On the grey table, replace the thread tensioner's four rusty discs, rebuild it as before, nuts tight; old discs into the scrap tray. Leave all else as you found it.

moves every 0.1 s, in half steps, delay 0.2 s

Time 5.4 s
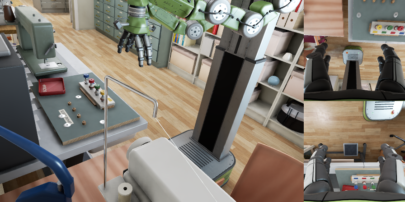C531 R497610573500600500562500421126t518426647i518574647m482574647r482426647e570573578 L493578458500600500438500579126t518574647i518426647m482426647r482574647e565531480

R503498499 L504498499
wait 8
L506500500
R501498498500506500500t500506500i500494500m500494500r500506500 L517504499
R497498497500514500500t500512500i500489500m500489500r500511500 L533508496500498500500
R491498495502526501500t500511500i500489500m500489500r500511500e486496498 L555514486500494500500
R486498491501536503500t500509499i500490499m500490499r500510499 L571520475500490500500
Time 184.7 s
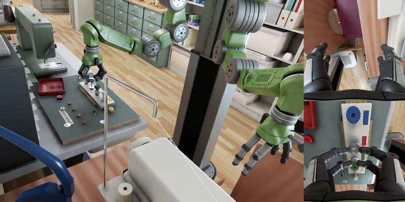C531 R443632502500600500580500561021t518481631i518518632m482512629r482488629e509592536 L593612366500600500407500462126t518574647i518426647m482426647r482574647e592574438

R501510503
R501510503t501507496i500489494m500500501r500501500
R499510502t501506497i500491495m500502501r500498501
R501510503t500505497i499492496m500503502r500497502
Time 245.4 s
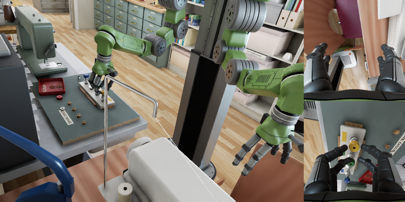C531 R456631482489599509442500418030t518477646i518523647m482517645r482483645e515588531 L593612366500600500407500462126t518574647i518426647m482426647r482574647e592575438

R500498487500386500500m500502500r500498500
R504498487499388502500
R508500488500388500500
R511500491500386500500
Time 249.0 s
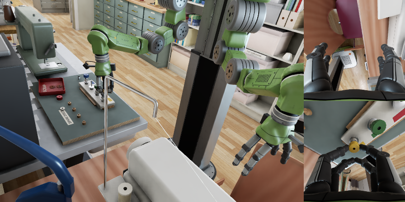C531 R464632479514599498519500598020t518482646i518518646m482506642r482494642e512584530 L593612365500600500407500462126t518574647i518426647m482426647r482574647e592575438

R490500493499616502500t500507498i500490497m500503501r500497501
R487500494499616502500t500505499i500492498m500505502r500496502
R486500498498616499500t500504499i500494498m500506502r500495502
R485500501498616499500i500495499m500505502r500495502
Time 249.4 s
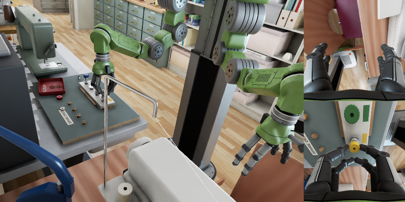C531 R462632476506599488588500548021t518482647i518518647m482508643r482492643e513593531 L593612366500600500407500462126t518574647i518426647m482426647r482574647e592574438

R486500504500614500500t500503499i500496499m500504501r500495501
R487500506501614498500m500503501
R487500508501616498500t500502499i500496499m500503501r500497501
R489500513500616500500i500497499e504506495
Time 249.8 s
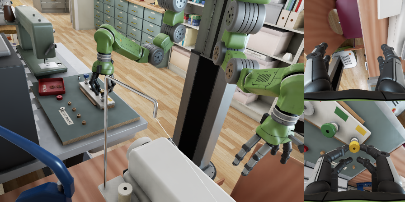C531 R458631475494599487593500464022t518481647i518519647m482513645r482486645e513600531 L593612365500600500407500462126t518574647i518426647m482426647r482574647e592574438

R493500515500616500500t500503499i500496499m500501500e505498497
R494500517500616500500t500505498i500493498m500497499r500503499e500492494
R496500518500616500500t500507498i500491497m500495498r500505498
R501500517500616500500i500490497m500494498r500506498
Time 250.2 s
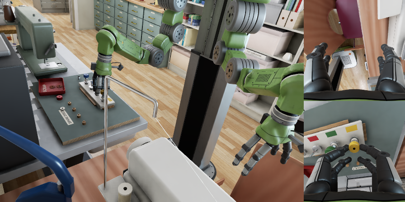C531 R456632478487599496532500405022t518481647i518519647m482515646r482485646e514602530 L593612366500600500407500462126t518574647i518426647m482426647r482574647e592574438

R505500516500614500500i500489497
R508500515500614500500i500491498m500499500r500501500
R510500514500616500500t501504498i500493498m500502501r500498500
R513500513500616500500t501504498i500495498m500504501r500496501
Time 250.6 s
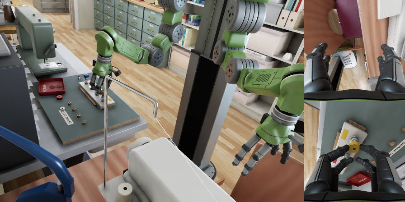C531 R456632482488599507447500415021t518482647i518518647m482510644r482490644e513601528 L593612365500600500407500462126t518574647i518426647m482426647r482574647e592574439

R514500509499614502500t500503499i500496499m500504501r500496501
R515500505499612502500m500503501
R512500502498594499500t500507498i500491497m500497499r500503499
R510500501498572499500t500510496i500486495m500492497r500508497
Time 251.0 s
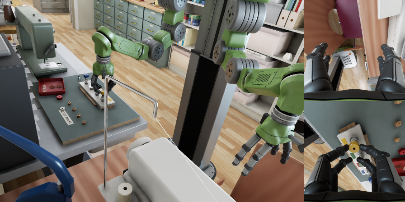C531 R460632484499599514400500496022t518481647i518519647m482514645r482486645e512591528 L593612366500600500407500462126t518574647i518426647m482426647r482574647e592574439

R506500502500540500500
Rt500508497i500488496m500497499r500503499
R499498502500502500500t500507498i500490497m500501501r500499501
Rt500506498i500492497m500503501r500497501
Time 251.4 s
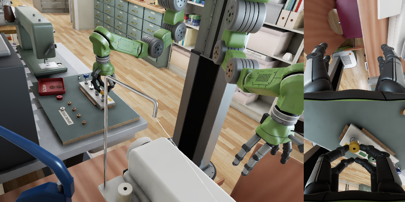C531 R461632483504599513404500529021t518482646i518518646m482507643r482493643e511589528 L593612365500600500407500462126t518574647i518426647m482426647r482574647e592574438

Rt500505498i500493498m500504501r500496501
Rt500504499i500495499m500503501r500497501
R499500502500496500500t500501500i500498500m500499500r500501500
R499500502500490500500t500499500i500501500
R497498503500478500500i500501500m500499500r500501500
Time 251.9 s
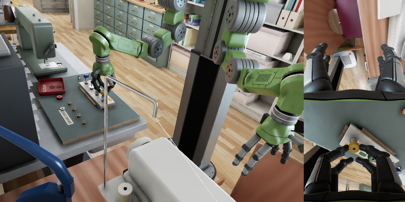C531 R461632483504599513404500530022t518481646i518519647m482511644r482489644e511589528 L593612366500600500407500462126t518574647i518426647m482426647r482574647e592574438

R497498503500464500500t500498500i500502500m500501500r500499500
R493496502500444500500t500498500i500502500m500503500r500497500
R491494503500424500500t500497500i500503500m500504500r500496500
R489494501498408499500t500499500m500508501r500492501e511492510
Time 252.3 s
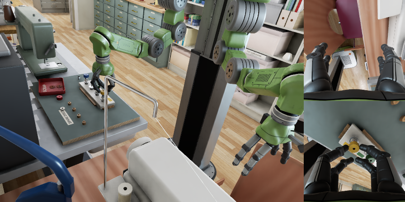C531 R460632483502599514401500513025t518479647i518520647m482510644r482490644e512589528 L593612365500600500407500462126t518574647i518426647m482426647r482574647e592574439

R488494498498398499500i500501500m500508502r500492502
R489496496499394502500m500508502r500493502
R490500493499394502500r500495502
R493500489500394500500m500503501r500496501
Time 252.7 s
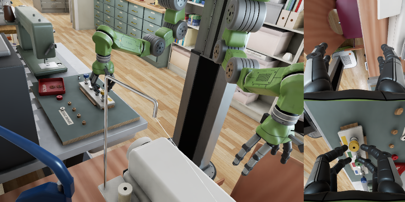C531 R457630483493599512414500449030t518477647i518523647m482517645r482483645e514587530 L593612365500600500407500462126t518574647i518426647m482426647r482574647e592574439

R495500490500394500500m500502501
R497498489500392500500
R502498488500392500500m500501500
R504500489500394500500
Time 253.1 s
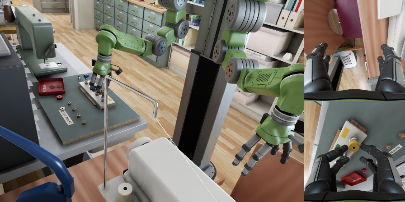C531 R455631480486599503478500402030t518477647i518523647m482522647r482478647e516588532 L593612365500600500407500462126t518574647i518426647m482426647r482574647e592574439

R505500491500394500500
R509498492500392500500
R511498493499392502500e499500504
R513500494498394499500e494506500
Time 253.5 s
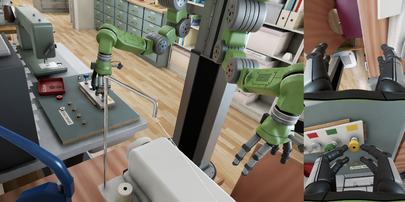C531 R456631477490599491565500424030t518477647i518523647m482523647r482477647e517586534 L593612366500600500407500462126t518574647i518426647m482426647r482574647e592574439

R513498498500394500500e490500497
R515498500500392500500e491498495
R516500503500392500500e489492494
R515500507500392500500
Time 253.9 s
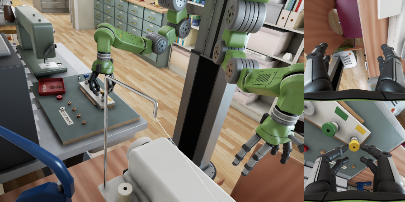C531 R459630475498599486599500484030t518477647i518523647m482523647r482477647e516586534 L593612366500600500407500462126t518574647i518426647m482426647r482574647e592574439

R511498510500392500500e488490492
R511500512500392500500e489494490 Le500504500
R508500513500392500500
R506498514500392500500e490486491
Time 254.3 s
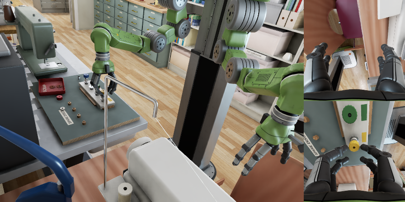C531 R462630476509599489579500561030t518477647i518523647m482523647r482477647e514584533 L593612366500600500407500462126t518574647i518426647m482426647r482574647e592574439

R506498514500394500500e492498491
R501498515500394500500e494496492
R499500516500392500500
R497502516500390500500e500490494
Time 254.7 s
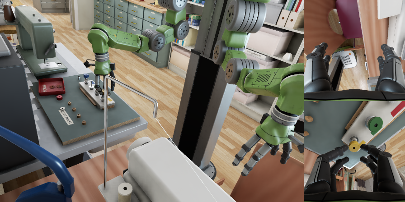C531 R464631479514599499510500599030t518477647i518523647m482523647r482477647e512582530 L593612366500600500407500462126t518574647i518426647m482426647r482574647e592574438

R493504515498394499500e499500496
R493504510498410499500
R494502506500430500500
R496502505500460500500
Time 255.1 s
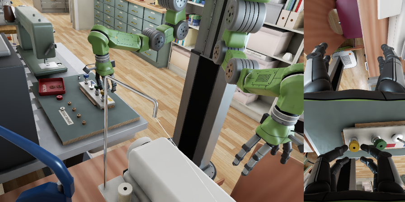C531 R462631482510599510429500570030t518477647i518523647m482523647r482477647e512579529 L593612366500600500407500462126t518574647i518426647m482426647r482574647e592574438

hold
hold
hold
R501500503500504500500t501505500i500495500m500495500r500505500
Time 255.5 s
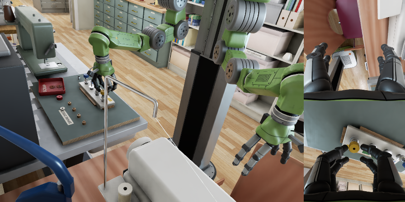C531 R462632483507599512413500550030t518477647i518523647m482523647r482477647e512578529 L593612366500600500407500462126t518574647i518426647m482426647r482574647e592574438

R504500501500510500500t501512496i500483494m500484495r500516495
R504498501499522502500t500502500i500498500m500498500r500502500
R504498499499536502500t500503499i500494498m500497499r500503499
R505498497500556500500t500513495i500482493m500489495r500512495
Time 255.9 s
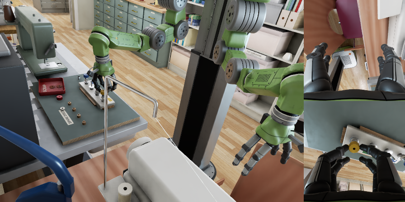C531 R462632483508599512415500553022t519481646i518519647m482517646r482483646e512578529 L593612366500600500407500462126t518574647i518426647m482426647r482574647e592574438

R508498494500576500500t500521491i500470486m500475488r500525488
R507498492500592500500t500522490m500477488r500523488
R506498489498602499500t500519492i500473488m500487494r500513494e497520503
R504498489498608499500t500515494i500478491m500493497r500507497e500514506
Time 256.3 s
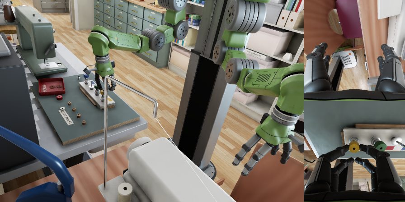C531 R463632482511599508444500583020t518482646i518518646m482506641r482494641e512581529 L593612365500600500407500462126t518574647i518426647m482426647r482574647e592574438

R499498489500608500500t500512496i500482494m500497500r500503500
R497498489500608500500t500509497i500486496m500500501r500500501
R495498490500608500500t500507498i500490497m500502502r500498502
R492500491500608500500t500506498i500492497m500504501r500496501
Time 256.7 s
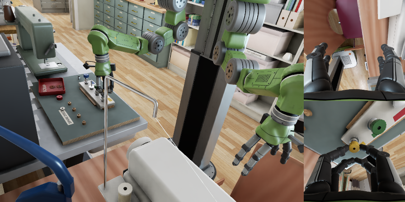C531 R464632479514599497520500598020t518482646i518518646m482506642r482494642e512586530 L593612366500600500407500462126t518574647i518426647m482426647r482574647e592574438

R490500493500608500500t500505498i500494498m500505501r500495501
R489500494500606500500t500504499i500495499m500505502r500494502
R488500498500606500500i500496499m500505502r500495502
R487500500500608500500t500503499
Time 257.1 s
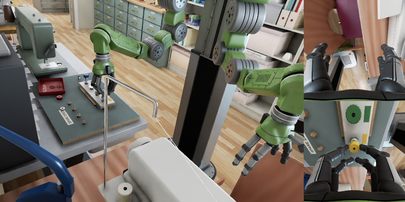C531 R462632476506599488590500544021t518482647i518519647m482511644r482489644e513596531 L593612366500600500407500462126t518574647i518426647m482426647r482574647e592574438

R486500504498608499500i500496499m500503501r500497501
R487500506498608499500i500497499
R489500509500608500500t501503499m500502500
R490500511500606500500i500496499m500500499r500500499
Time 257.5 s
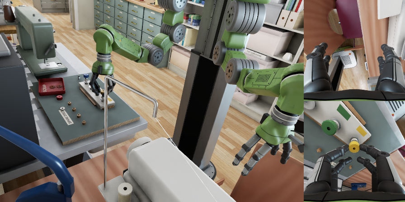C531 R458632475495599486594500465022t518481647i518519647m482515646r482485646e513602531 L593612366500600500407500462126t518574647i518426647m482426647r482574647e592574438

R492500512500606500500t500505498i500493498m500497499r500503499e499500496
R495500515500608500500t500508498i500489497m500493498r500507498
R497498516500608500500t500511496i500486495m500490496r500510496
R499500516498608499500m500492497
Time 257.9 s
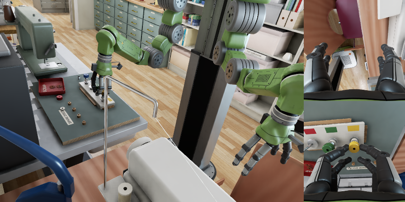C531 R456632477488599493548500412022t519481647i518519647m482515645r482485645e513603530 L593612365500600500407500462126t518574647i518426647m482426647r482574647e592574438

R501500515498606499500t500507497i499489496m500499499r500501499
R506498514500606500500t500505498i499492498m500504502r500496502
R508498513500606500500i499494498m500506502r500495502
R510500514500608500500t500504499i499495499m500505502r500495502
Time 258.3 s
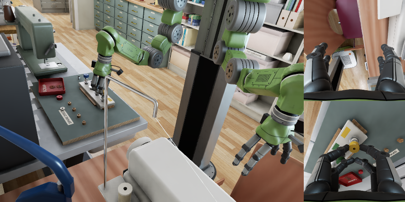C531 R456632481487599504469499405021t518482647i518518646m482507642r482493642e513603528 L593612366500600500407500462126t518574647i518426647m482426647r482574647e592574438

R511500510500608500500m500504502
R514498509500608500500t500505498i499493498m500501500r500499500
R515498507500604500500t500506498i499492498m500499500r500501500
R511500504498590499500i499493498r500501500
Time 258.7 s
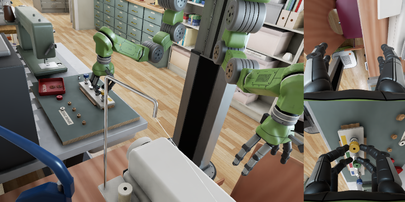C531 R458632483495599513406500467022t518481647i518519647m482513645r482487645e512593528 L593612366500600500407500462126t518574647i518426647m482426647r482574647e592574438

R510500501498570499500i499491497m500498499r500502499
R506498502500540500500i499492497
Rt500505499i499493498m500501500r500499500
Ri499494498
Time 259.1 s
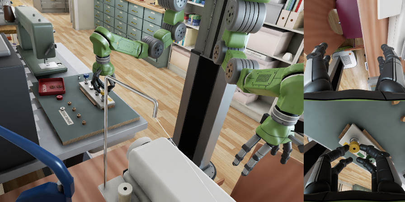C531 R461632483504599513404500526021t518482647i518519647m482512644r482489644e511589528 L593612365500600500407500462126t518574647i518426647m482426647r482574647e592574438

Ri499493498m500501501
Rt500504499i499495499
R499500502499496502500t500501500i500498500r500501500
R499500502499490502500t500499500i500501500m500500499r500500499
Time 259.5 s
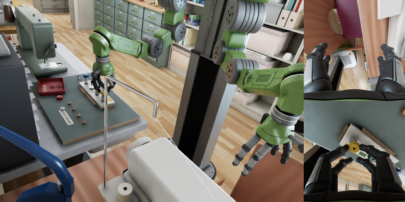C531 R461632483504599513404500529022t518481647i518519647m482513645r482488644e511589528 L593612365500600500407500462126t518574647i518426647m482426647r482574647e592574438

R497498503500478500500t500499500m500501500r500499500
R495498503500464500500t500498499i500502499m500502499r500498500
R493496502500444500500t500498500i500503500m500503500r500497501
R491494501500424500500t500497500i500503500m500504500r500496500
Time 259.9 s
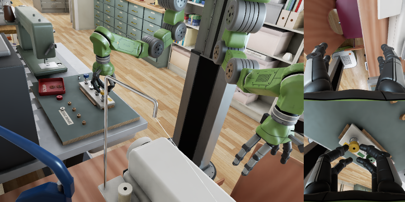C531 R460632483502599514401500517025t518480647i518520647m482513645r482488644e512589528 L593612366500600500407500462126t518574647i518426647m482426647r482574647e592574438

R489494501500408500500r500497500e510490507 Le500502500
R488496498500398500500m500505501r500495501
R489498494500394500500m500505502r500495502
R490498493500394500500t500501500r500495502
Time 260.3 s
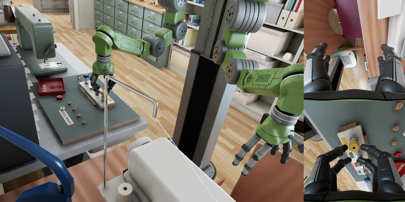C531 R458631483494599513410500457030t518477647i518523647m482517645r482484644e513588529 L593612366500600500407500462126t518574647i518426647m482426647r482574647e592574438

R492498491500394500500m500503501r500496501
R495498490500392500500
R497500489500392500500
R501500490500394500500m500501500
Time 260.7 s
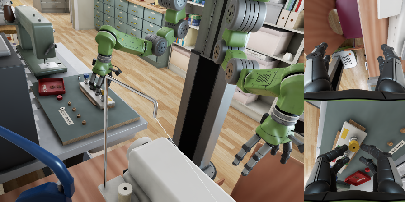C531 R456631481487599504470500405030t518477647i518523647m482521646r482478646e516588531 L593612365500600500407500462126t518574647i518426647m482426647r482574647e592574438

R504498489500394500500
R507498490500392500500
R509500490500392500500
R511500493500394500500e497500503
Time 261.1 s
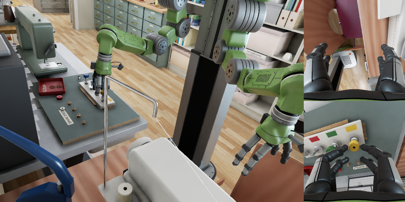C531 R456630477488599493549500413030t518478647i518523647m482522646r482477646e517587534 L593612366500600500407500462126t518574647i518426647m482426647r482574647e592574438

R512498495498394499500e494502500
R513498498498392499500e492500498
R515500500500392500500e491496495
R515500505500392500500
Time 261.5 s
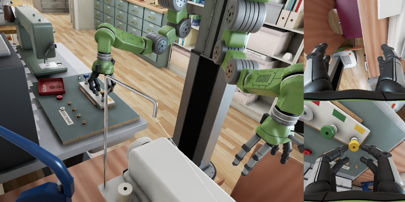C531 R459631475497599486597500475030t518478647i518523647m482523646r482477646e517586534 L593612366500600500407500462126t518574647i518426647m482426647r482574647e592575438

R515498507500392500500e490492493
R514498509499392502500e489496490
R511500512499392502500e489490490 Le500502500
R508498513500392500500
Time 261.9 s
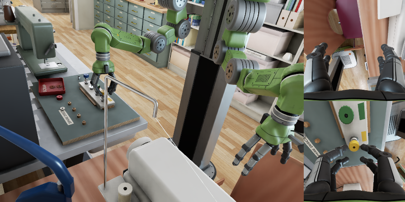C531 R462631476507599488584500554030t518478647i518523647m482523646r482477646e515584533 L593612366500600500407500462126t518574647i518426647m482426647r482574647e592575438

R506498514500392500500e489488488
R503500516500392500500e491498489
R501500515500392500500e493492489
R499500516500392500500
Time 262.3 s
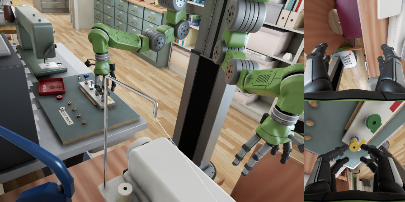C531 R464631479514599499509500600030t518478647i518523647m482523646r482477646e512582531 L593612366500600500407500462126t518574647i518426647m482426647r482574647e592575438

R497502516500392500500e500490494
R493502515500394500500e500502494
R493502510500410500500
R494504506500430500500
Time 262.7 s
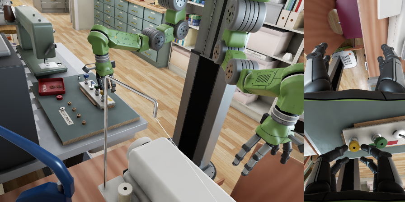C531 R463631482511599508441500581030t518478647i518523647m482523646r482477646e512579529 L593612366500600500407500462126t518574647i518426647m482426647r482574647e592575438

R496502505500460500500
hold
hold
hold
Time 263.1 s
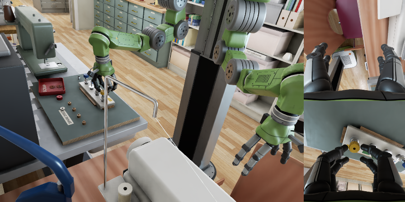C531 R462632483507599512413500549030t518478647i518523647m482523646r482477646e512578529 L593612365500600500407500462126t518574647i518426647m482426647r482574647e592575438

R501500503499504502500t500506499i500494499m500496500r500504500
R501500503499508502500i500494499
R502500501498520499500t500506500i500495500m500496500r500504500
R504500499498538499500t501500500i500501500m500496500r500504500
